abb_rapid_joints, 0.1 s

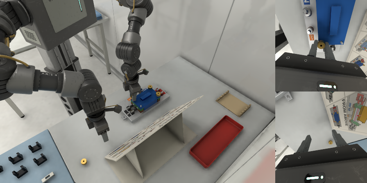R joints 94 36 -120 97 -62 0 -90, 521 -301 122, 0 0 -100, 87 -49 0, 71. L joints 89 -11 -124 74 -57 9 53, 503 -34 80, -1 0 -100, 83 -56 0, 23. Torso joints 883. Base. Camera 873 -543 797, -38 57 -73, 85 53 -2
T_ROB_R: MoveAbsJ [94.1,36.4,-119.8,97.3,-62.5,-0.1,-90.4], vmax, fine, tool0;
T_ROB_R: g_MoveTo 70.7;
T_ROB_L: MoveAbsJ [89.2,-11.5,-124.1,73.5,-56.7,8.7,53.5], vmax, fine, tool0;
T_ROB_L: g_MoveTo 23.4;
Set_torso [882.7];
Set_base [0.0,0.0,0.0];

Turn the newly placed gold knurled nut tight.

T_ROB_R: MoveAbsJ [94.3,36.5,-119.7,97.6,-62.6,-0.1,-90.2], vmax, fine, tool0;
T_ROB_L: MoveAbsJ [89.6,-11.5,-124.0,73.8,-57.0,8.9,26.7], vmax, fine, tool0;
T_ROB_L: g_MoveTo 0.4;
Set_torso [881.2];
